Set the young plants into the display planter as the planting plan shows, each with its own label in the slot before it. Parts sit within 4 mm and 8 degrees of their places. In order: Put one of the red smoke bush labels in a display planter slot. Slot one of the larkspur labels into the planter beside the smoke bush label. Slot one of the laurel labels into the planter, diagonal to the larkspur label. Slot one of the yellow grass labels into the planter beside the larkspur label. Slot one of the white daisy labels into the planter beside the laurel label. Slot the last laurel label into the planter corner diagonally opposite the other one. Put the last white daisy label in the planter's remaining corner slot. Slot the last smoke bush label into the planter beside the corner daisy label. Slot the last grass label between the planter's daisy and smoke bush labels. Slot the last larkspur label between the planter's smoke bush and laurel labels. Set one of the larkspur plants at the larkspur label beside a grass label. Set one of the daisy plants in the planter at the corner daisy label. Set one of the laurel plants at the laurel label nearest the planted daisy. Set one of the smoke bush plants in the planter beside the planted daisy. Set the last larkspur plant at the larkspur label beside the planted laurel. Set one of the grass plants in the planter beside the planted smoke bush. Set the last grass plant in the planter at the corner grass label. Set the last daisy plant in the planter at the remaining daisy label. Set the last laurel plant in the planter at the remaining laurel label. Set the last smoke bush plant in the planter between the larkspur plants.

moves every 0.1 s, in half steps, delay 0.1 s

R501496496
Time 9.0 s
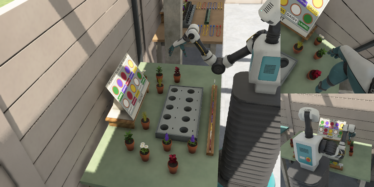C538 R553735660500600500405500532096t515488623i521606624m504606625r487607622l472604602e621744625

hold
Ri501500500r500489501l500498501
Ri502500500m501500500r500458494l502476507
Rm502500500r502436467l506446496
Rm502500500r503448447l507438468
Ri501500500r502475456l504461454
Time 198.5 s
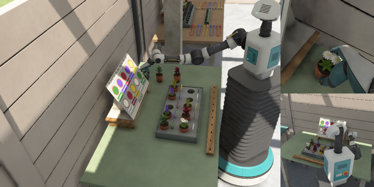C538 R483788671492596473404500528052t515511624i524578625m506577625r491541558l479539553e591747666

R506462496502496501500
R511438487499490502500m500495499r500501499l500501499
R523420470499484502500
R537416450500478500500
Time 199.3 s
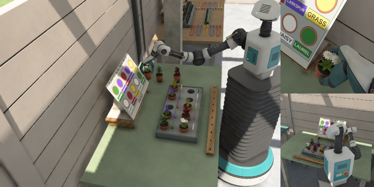C538 R494765656497596472400499505052t514511624i524578625m506577625r490543556l478542551e594751669

R559458416501474498500
R550466429501478498500
R539476445499482497500
R527484465498488499500
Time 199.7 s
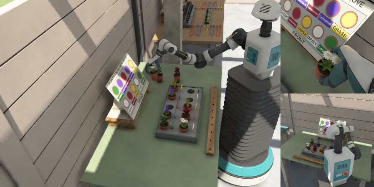C538 R505758640502596473401499489052t514511624i524578625m506577625r490543556l478542551e595755665

R513490484
hold
hold
hold
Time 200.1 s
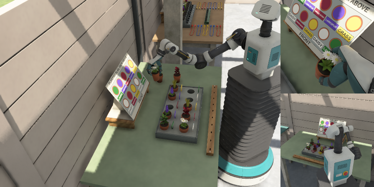C538 R507757637503596472401499485052t514511624i524578625m506577625r490543556l478542551e596755664

hold
hold
B497502495
B489509481
B479517463
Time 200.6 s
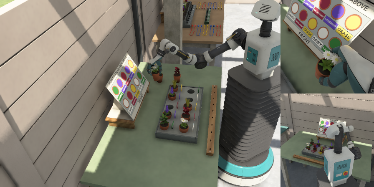C538 R508757639503596472401499487052t514511624i524578625m506577625r490543556l478542551e597755664

B473522451
B472523451
B477519460
B487511476
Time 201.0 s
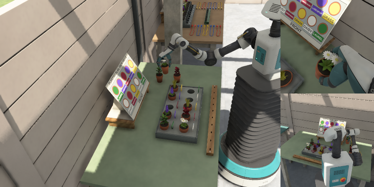C538 R529756659498596472400498500052t514511624i524578625m506577625r490543556l478542551e617756672

hold
hold
R493504501501500498500
hold
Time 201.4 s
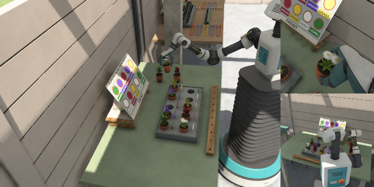C538 R530757663499596472400499503052t514511624i524578625m506577625r490543556l478542551e623755673

hold
hold
hold
hold
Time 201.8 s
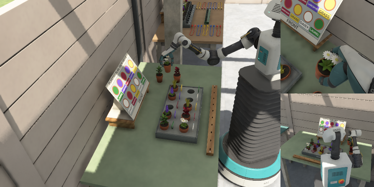C538 R532756662498596472400499503052t514511624i524578625m506577625r490543556l478542551e623755673

hold
R503494499
R505494498
R507484494500498500500
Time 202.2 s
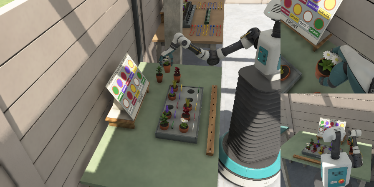C538 R531757663499596472400499503052t514511624i524578625m506577625r490543556l478542551e623755673

R508468486500492500500
R515454467500486500500
R527452442500480500500
R539460419500476500500
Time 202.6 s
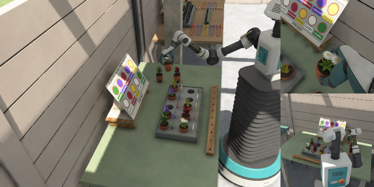C538 R533751659501596472400499496052t514511624i524578625m506577625r490543556l478542551e621753672

R545470404500474500500
R547478398500474500500
R548484396500472500500
R550492397500472500500t502511500
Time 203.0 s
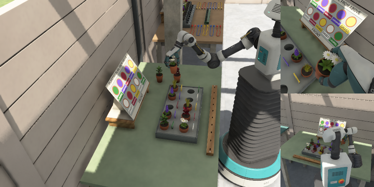C538 R542746639505596473402499479052t514511624i524578625m506577625r490543556l478542551e620755662

R550496397501472498500
R550502397501472498500
R547508398500472500500
R546520400500474500500
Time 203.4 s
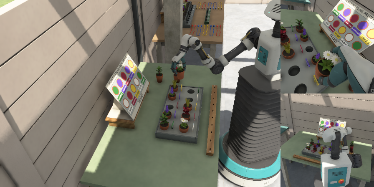C538 R552747619511596475408500460052t515511625i524578625m506577625r490543556l478542551e622758645

R545532404500474500500
R541548413498472499500
R537566424498472499500
R529576445501474498500
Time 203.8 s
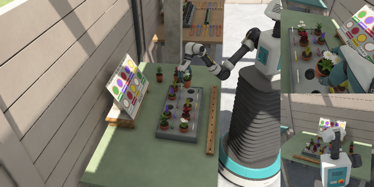C538 R561755600515596477418499443052t515511625i524578625m506577625r490543556l478542551e629762629

R519576464500478500500t500511499
R509564482500484500500
R506548491500490500500
R501526496500494500500
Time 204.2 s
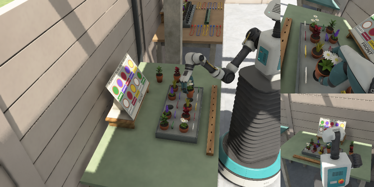C538 R564770594519596480427500432052t515511624i524578625m506577625r490543556l478542551e636767626

R503510499
hold
R503496499
hold
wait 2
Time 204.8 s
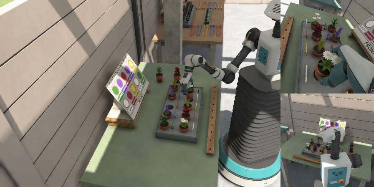C538 R564773594520596480428500431052t515511624i524578625m506577625r490543556l478542551e637768626

hold
R501496498
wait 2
R503498499499500502500
R504506500496500505500
R504518501493500508500t499511499
R504532501493500508500
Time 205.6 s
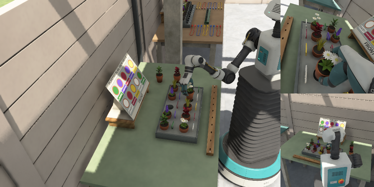C538 R564774594518596478428497431052t515511624i524578625m506577625r490543556l478542551e638769627

R504540501493500506500
R504540500
R502536501
R503526499
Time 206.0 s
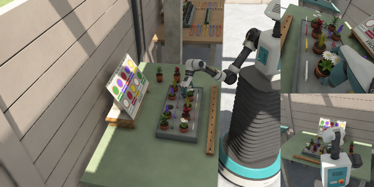C538 R564782594514596474428492431052t513511624i524578625m506577625r490543556l478542551e643774630

R503518499t501508500i500496500m500496500
R503508499t500503500i500499500m500499500
Rt500499500i500501500m500501500
R503498499t500497500i500503500m500503500
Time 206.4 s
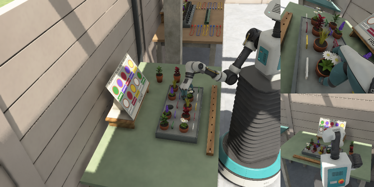C538 R564786594514596474428492431054t514510624i524579625m506578625r490543556l478542551e644775631

Rt500495500i500505500m500505500
Rt500496500i500504500m500504500
hold
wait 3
R497476507t501498500i500504500m500505500r500500503l501498503
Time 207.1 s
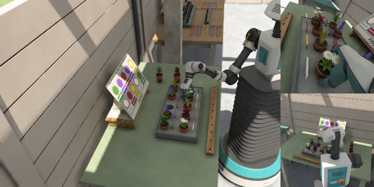C538 R564786594514596474428492431063t513505624i524584625m506583625r490543556l478542551e644775631

R493454517r500499504l500499503
R486430531500504500500t501499500r500498507l500499504
R479420543499510497500t501501500m500502500r500499504l500499502
R469418563497516497500r500500504l501498504
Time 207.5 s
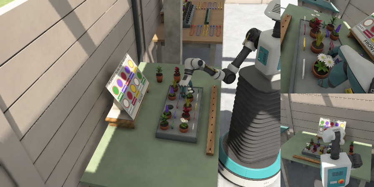C538 R562779598514596474428492431068t514504624i524587625m506587625r490541560l478541554e640773634

R462430580497522497500r500500502
R456444594495524496500r500500502l501499503
R454456600495526496500r500500502
R452468606495526496500r500500502l500500502
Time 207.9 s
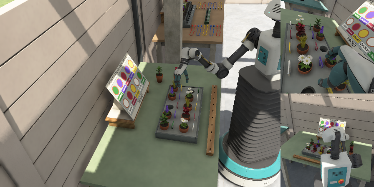C538 R554765613513595470419493442068t515505624i524588625m506588625r490541564l478539558e630768648

R452474604495524496500
R454480604495524496500r500499501
R453484606495526496500
R451488607495526496500
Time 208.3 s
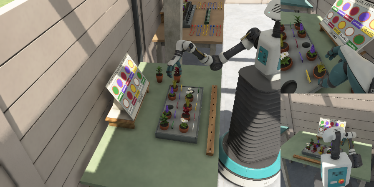C538 R543760634510593465410494458068t515505624i524588625m506588625r490541566l478539560e626761666

R452492606495526496500
R452494606495526496500
R453496608497526497500
R453498608497526497500
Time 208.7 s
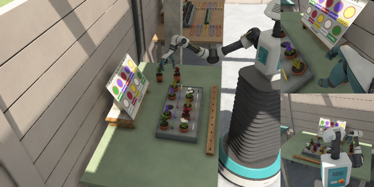C538 R532759656507591460403496475068t515505624i524588625m506588625r490540566l478539560e623753678

R454500604497526497500
R456500599497524497500
R461500588496522499500
R471498568498516499500
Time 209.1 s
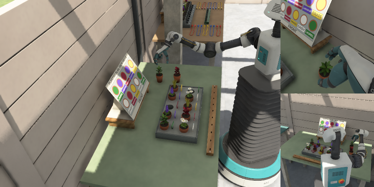C538 R522759678503590456400499492068t515505624i524588625m506588625r490540566l478539560e619742683

R480498550500512500500
R490496524
hold
R503496497502502501500
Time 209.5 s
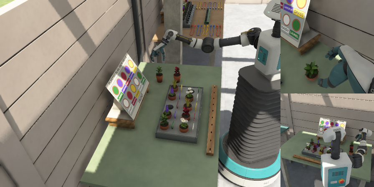C538 R516759690500589454400500501068t515505624i524588625m506588625r490540566l478539560e615732683

hold
hold
hold
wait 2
R506494496
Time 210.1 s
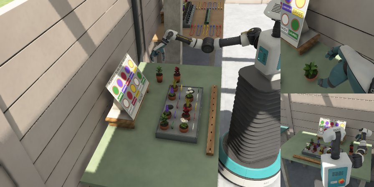C538 R516760690499589455400500502068t515505624i524588625m506588625r490540566l478539560e615733683

hold
hold
hold
R504516489
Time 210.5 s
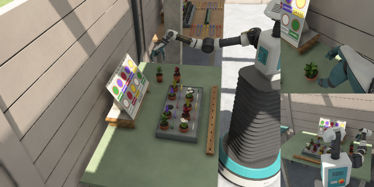C538 R516759689499589455400500502068t515505624i524588625m506588625r490540566l478539560e615733683

R504538478
R503562467
R502572462
R504576458
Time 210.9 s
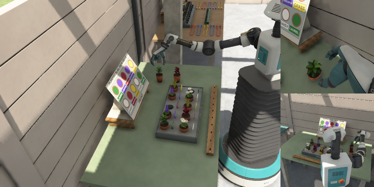C538 R516769685499589455400500502068t515505624i524588625m506588625r490540566l478539560e616738682

R504568463
R502558468500500500500
R502546473
R504532480
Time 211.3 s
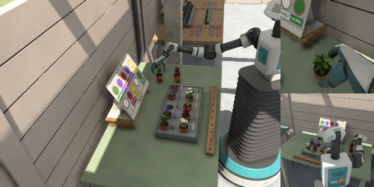C538 R516783678499589455400500502068t515505624i524588625m506588625r490540566l478539560e618745678

R503520486t500506500i500494500m500494500
R503508493t500512500i500488500m500488500
R504500495t500512500i500488500m500488500
Rt500506500i500488500m500488500
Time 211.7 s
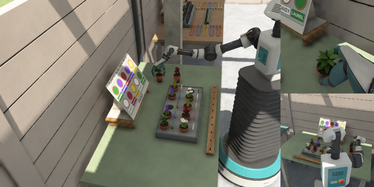C538 R516787676499589455400500502054t515512625i524580625m506581626r490540566l478539560e618747676

Rt500502500i499500500m500499499
Rt501507500i499499500m500498499r500500498l501501498
Rt501513499i499499499r500500497
Rt501511499i500497499m500497499l501501497
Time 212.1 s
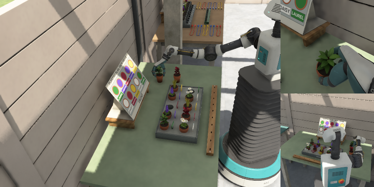C538 R516787676499589455400500502053t515511625i524579626m507580626r490540565l479539559e619747676

R503496499t500511499i500494499m500494499r500500497l501500497
R503492499r500500497
R505476498500498500500l500500498
R509456493500496500500r500500497l500500498
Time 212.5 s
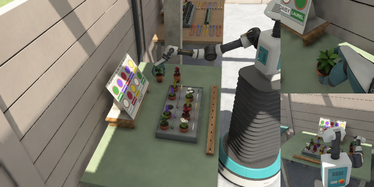C538 R516787676499589455400500502052t515513625i524579625m507580625r490540562l479539556e618747676

R522442478500492500500
R538438459500488500500r500501497l500501498
R559440439500484500500
R570444427500482500500
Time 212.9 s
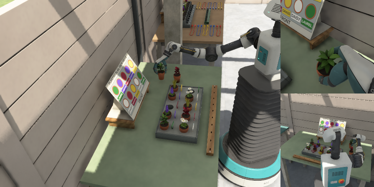C538 R521777670502589455400500496052t515513625i524579625m507580625r490540559l478540553e621750678

R576452418498480499500r500501498l500501498
R576456416498480499500
R576460416498480499500
R577460414498480499500r500501499
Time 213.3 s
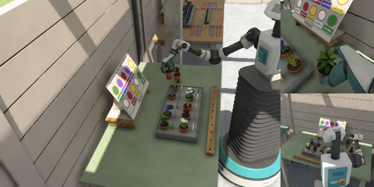C538 R536768655507589456401500483052t515513625i524579625m507580625r490541557l478541551e629759680

R579462415499480497500
R579466415501480498500
R578472413500480500500
R578482413498478499500
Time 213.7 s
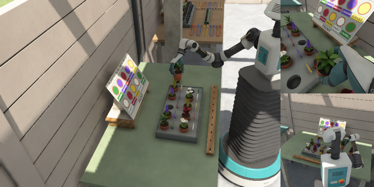C538 R552761638513589457405500470052t515513625i524579625m507580625r490542556l478541551e633765677

R577496414499480497500
R572514423499482497500
R554534440500484500500
R536550458500486500500
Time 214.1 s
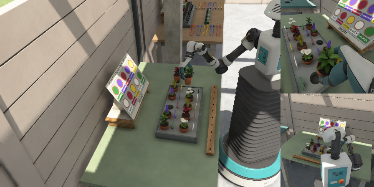C538 R567762622519589459409500458052t515513625i524579625m507580625r490542556l478541551e637772666

R520550478500488500500
R511540489498492499500
R503520497
R503506499
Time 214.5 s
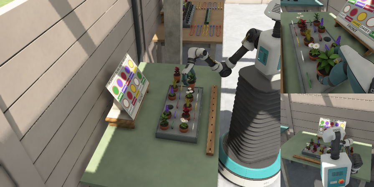C538 R571772618522589460413500451052t515513625i524579625m507580625r490542556l478541551e643777661

hold
hold
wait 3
R500496500
hold
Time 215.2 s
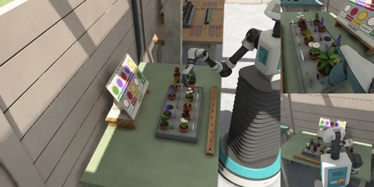C538 R571773618522589460413500451052t515513625i524579625m507580625r490542556l478541551e644778661

hold
hold
R503510497
R503524497
R505536498
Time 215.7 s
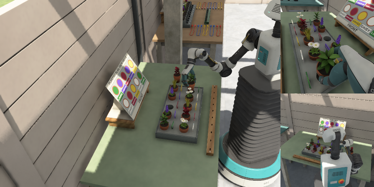C538 R570773619522589460413500451052t515513625i524579625m507580625r490542556l478541551e644778661

R504540500
R505538498
R503530497
R503520497
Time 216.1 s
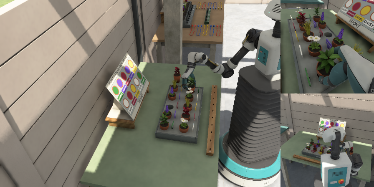C538 R571782618522589460413500451052t515513625i524579625m507580625r490542556l478541551e648780661

R503514499t501508499i499496500m500495499r500501500
R503506499t500503500i500499500m500498500
Rt500499500i500501500m500501500r500499500
Rt500497500i500503500m500504500r500499500
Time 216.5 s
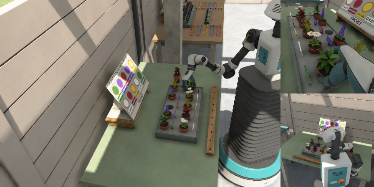C538 R571786618522589460413500451052t515512624i524579625m507580625r490543556l478541551e650781661

Rt500496500i500505500m500505500
hold
hold
hold
hold
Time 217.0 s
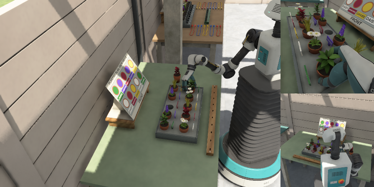C538 R571786618522589460413500451062t515508625i524584625m507585626r490542556l478541551e650781661

hold
R498478506t500497500i500504500m500503500r500500503l500500503
R494460515r500499504l500499503
R489446522t500498500r500499508l501498506
R488444525502500501500l500499503
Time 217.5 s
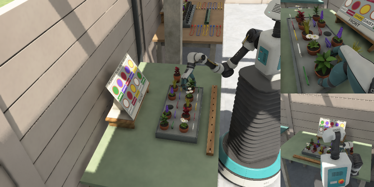C538 R570781620522589460413500451067t515505625i524588625m507587626r490541559l478541554e648780663

R486450535l500500503
R482458546504500501500r500500502l500500502
R475466568504500501500r500500502
R469470584506500502500
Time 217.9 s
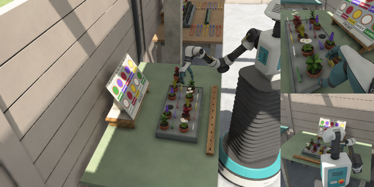C538 R566772629522590462413500451068t515505625i524588625m507588626r490540565l478540558e642774672

R463472597506500502500l501500501
R463472597505500504500
R463474599505500504500
R463474597505500504500l500499501
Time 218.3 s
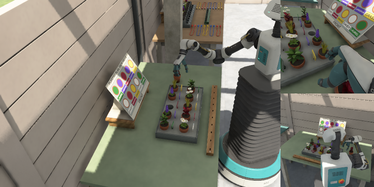C538 R558767649520591465413500451068t515505625i524588625m507588626r490541566l479540559e638764688

R463474597505500504500
R463474597506500502500
R467476588506500502500
R471478579506500502500
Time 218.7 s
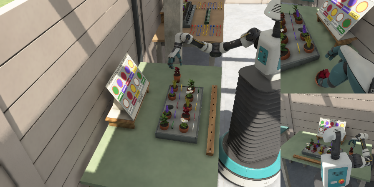C538 R550763669519593468413501451068t515505625i524588625m507588626r490540566l479539560e634753697

R480482561505502504500
R487486544
R494490521
R500494506502500501500
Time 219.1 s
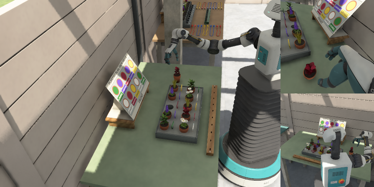C538 R545760681517594470412500452068t515505625i524588625m507588626r490540566l479539560e631746699

R503496499
hold
hold
R506514490
R513536479
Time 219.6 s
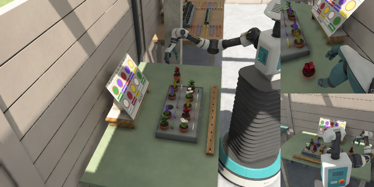C538 R545760682517594470413500452068t515505625i524588625m507588626r490540566l479539560e630746698

R518560471
R520572465
R521576463
R520570467
